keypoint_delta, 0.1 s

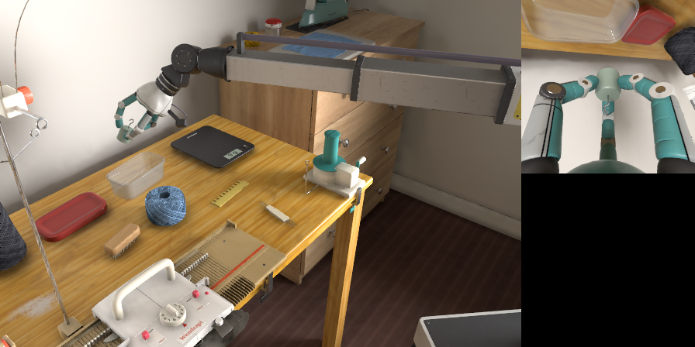R -338 572 1056, -69 72 -12, -48 -57 -67, 29, tips 0 -22 146, 20 11 146, -20 12 146. Camera 1504, 0 56 83, 100 0 0

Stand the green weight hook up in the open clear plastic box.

R500523500492490490506507510t500522489i475485484m523483486
